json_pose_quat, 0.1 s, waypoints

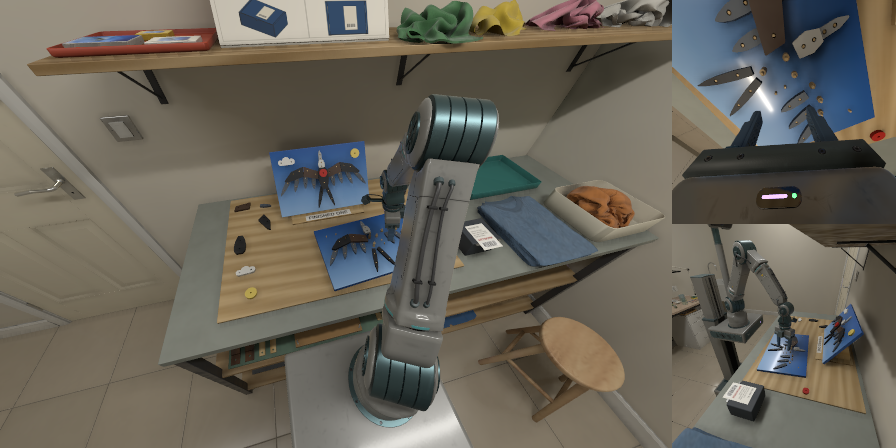R 479 -199 923, -4 -11 -99, 93 -36 1, 64. Base. Head -14 47. Camera 0 130 1543, 66 -17 -73, -25 -97 0
{"arm": {"position": [0.479, -0.199, 0.923], "rotation": [0.036, 0.823, 0.565, -0.047], "gripper": 0.064}, "base": [0.000, 0.000, 0.000], "head": [-0.253, 0.821]}

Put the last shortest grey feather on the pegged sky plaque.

{"arm": {"position": [0.493, -0.158, 0.923], "rotation": [0.045, 0.787, 0.612, -0.060]}, "base": [0.000, 0.000, 0.001], "head": [-0.252, 0.822]}
